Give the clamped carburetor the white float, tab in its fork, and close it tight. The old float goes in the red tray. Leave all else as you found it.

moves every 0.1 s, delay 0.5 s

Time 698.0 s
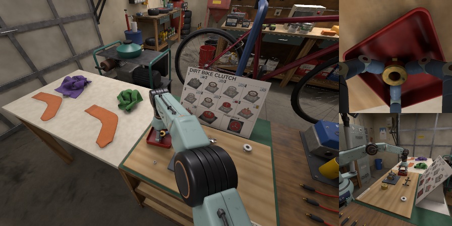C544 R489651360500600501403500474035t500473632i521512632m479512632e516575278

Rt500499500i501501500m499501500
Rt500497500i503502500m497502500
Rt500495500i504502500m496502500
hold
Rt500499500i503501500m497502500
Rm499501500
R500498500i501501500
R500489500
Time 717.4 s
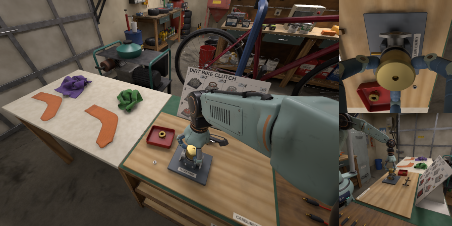C544 R523627322500600500417500444054t500465640i530518638m470517638e540527245

Rt500505498i495497499m505497499
Rt500501500i498499500m502499500
Rt500499501i501501501m499500501
Rt500498503i503502504m497501504
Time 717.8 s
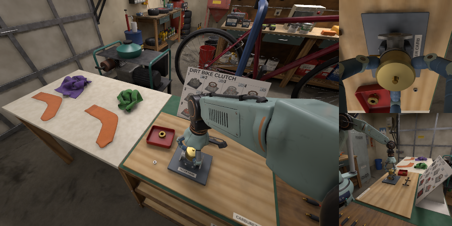C544 R523629322500600500417500444054t500465640i530518638m470518638e540528246

Rt500495506i504502507m496502507
Rt500492506i507504507m494504507
hold
Rt500496501
Rm499501500
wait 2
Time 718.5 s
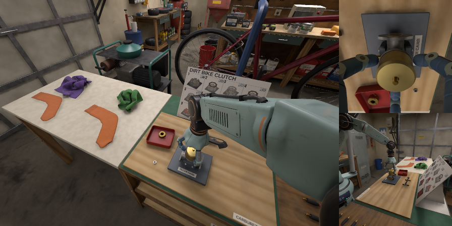C544 R523629322500600500417500444064t500461645i535520644m465520644e540528246

hold
R499498500
R499490500
R500482500t500505495i495497494m505497494
R499476500t500510492i490494487m510494487
R494474500499500500500t500512487i489494487m510494487
R480480500t500511490i490494492m509494492
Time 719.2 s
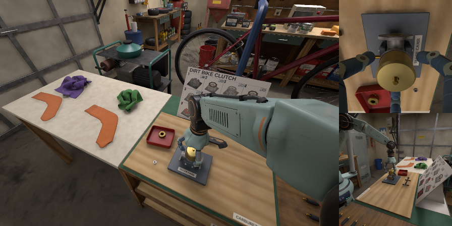C544 R523629322500600500417500444074t500455647i539523647m461523647e540528246

R466489500500501500500i491494497m510494497
R456501501t500504498i495497499m505497499
R451510501500501500500t500503500i495497500m505498500
R452519501t500505500m503499500
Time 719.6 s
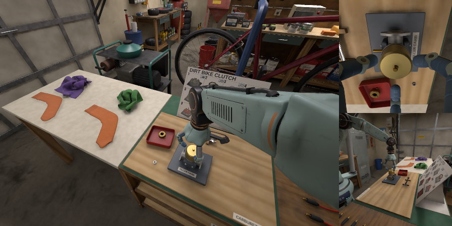C544 R522621322500600500417500444056t500463640i531518638m470518638e540526244

R456525501500501501500t500495501i498499499m501499499
R461532500t500500499i495497498m505497498
R465537500500501501500t500502499i498499499m501499499
R475540500500501501500t500506498i496498498m503498499
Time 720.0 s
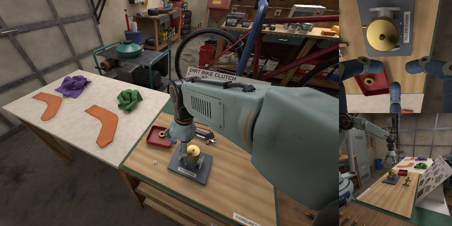C544 R507618322500600500417500445035t500472632i522512633m478512632e536526244

R484540500t500507498i495497497m505497498
R491530500500501500500t500500501i501501501m500500501
R497519500t500500502i504502502m497502502
R500510500
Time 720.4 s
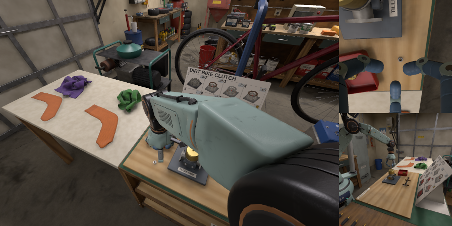C544 R489630322500600500416500446029t500473632i518510632m482510631e526532251

hold
R500500500
hold
R500501500t500501500i500500501
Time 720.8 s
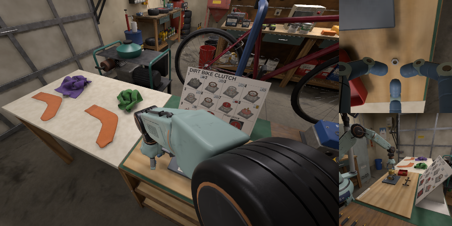C544 R482645322501600499415500447023t500478632i515509631m484509631e520539257

R500507500501501501500
R500512501501503501500
R500513501
R500511501
R500508500
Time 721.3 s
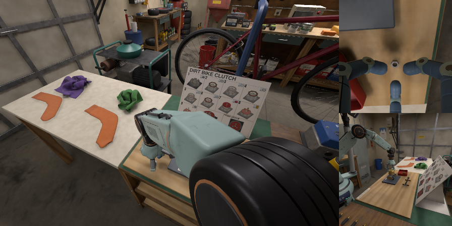C544 R482646322500600499415500447027t500478633i519511632m481511633e520540258

R500507500
R500505500
hold
Rt500505500i495498500m504498500
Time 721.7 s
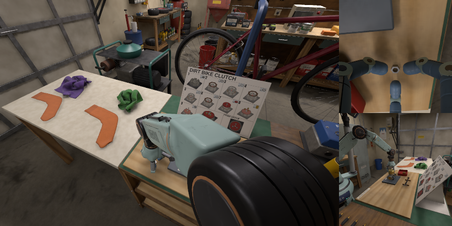C544 R482651322499600500414500449027t500479633i519511633m481511633e519541259

hold
Rt500505500i495498500m504497500
Rt500504500i496497500m504497500
Rt500504500i496497500m504497500
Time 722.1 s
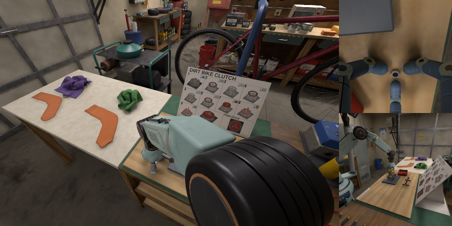C544 R482653323499600500414500449027t500479633i519510633m481511633e519543260

Rt500504500i496497500m505498500
Rt500504500i495497500m505498500
Rt500500499i498499499m501499499
Rt500502497i496498496m504498496
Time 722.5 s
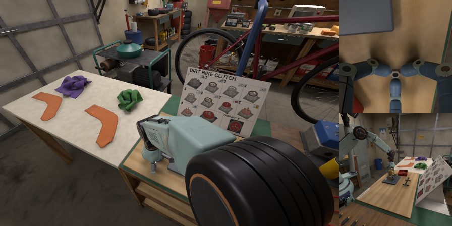C544 R482653323499600500414500449018t500484633i514509633m485509633e519542260

Ri495498496m504497496
Ri496498497m504498497
hold
hold
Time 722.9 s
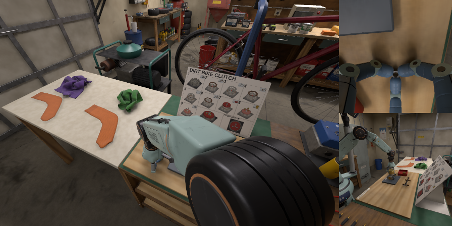C544 R482653323499600500414500449009t500488633i511506634m489507634e519542260

R500496500t500502499
R500490500
R501482499500497500500
R504476499500492500500
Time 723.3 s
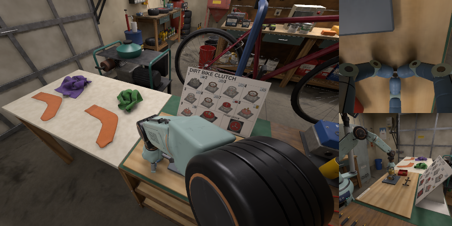C544 R482653323499600500414500449009t500487632i510506632m489506632e519543260

R509472500500488500500
R514470500500484499500
R517470500500482499500
R520471500500482500500
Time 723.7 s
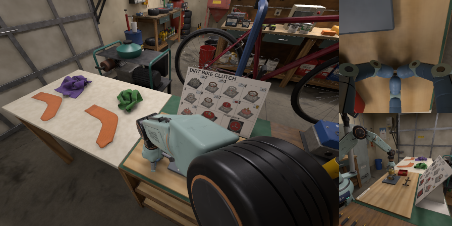C544 R482650322499600500414500449008t500488632i510506632m489506632e519542259

R523474500500483500500
R524475499500483500500
R526476499500482499500
R527478499500482499500
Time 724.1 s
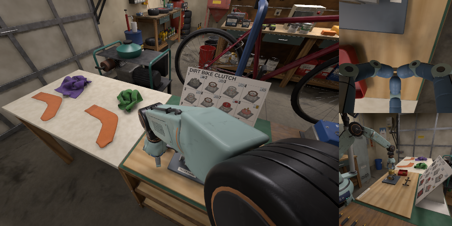C544 R487638322500600501426500433008t500488632i510506632m489506632e523536255

R529480500500482499500
R529482500500482499500
R530484500500482500500
R531487499500483500500
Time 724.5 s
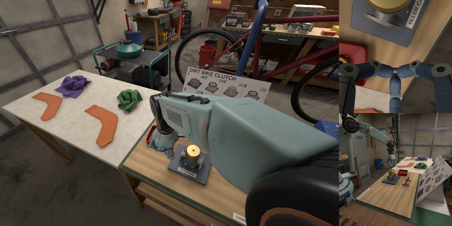C544 R496627322499600501446500416008t500488632i510506632m489506632e529531249

R532495499500483499500
R530504500500484499500
R520511500500489499500i498497498
R509513500500495499500
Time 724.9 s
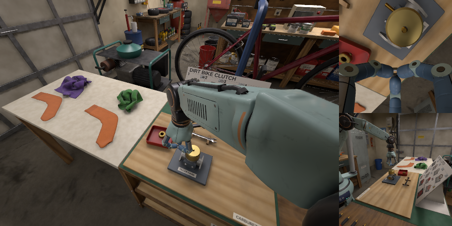C544 R509618322500600501471500404008t500488632i510506632m489506632e535527245

R502509500500498500500
hold
hold
hold
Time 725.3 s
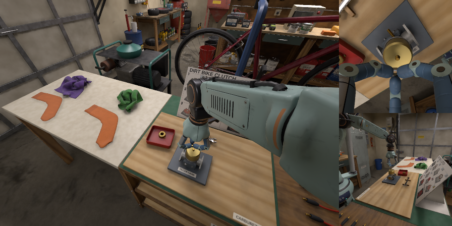C544 R522617322499600500494500400008t500488632i510506632m490506632e540525242

R499504500t500504498i495497497m504496497
R499507500i494497496
R500508500m505496496
R500506500
R500505500
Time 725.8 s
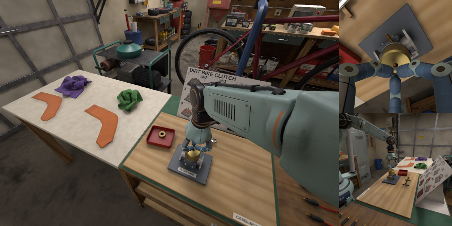C544 R523620322499600500497500400008t500488632i510505632m490506632e541526243

R500505500500502500500
R500505500500514500500
R499505500499527500500
R499505500499539500500
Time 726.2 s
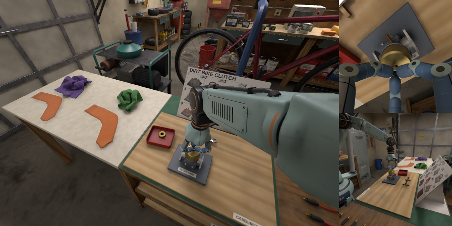C544 R523623322499600500497500400008t500488632i510505632m490505632e540526243

R500505500499548501500
R500504500499552501500
R500504500499552501500
R500504500499552501500
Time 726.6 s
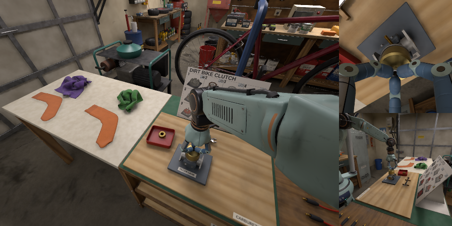C544 R523624322499600501488501401008t500488632i510505631m489505631e540526244

R500504500499553501500
R500504500499553500500
R500504500499552500500
R500504500500553501500
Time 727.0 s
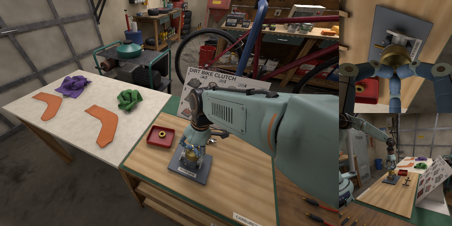C544 R523624322499600501430500428008t500488631i510505631m489505631e540526244

R500504500500554501500
R500504500499555501500
R500504500499554501500
R500504500499554501500
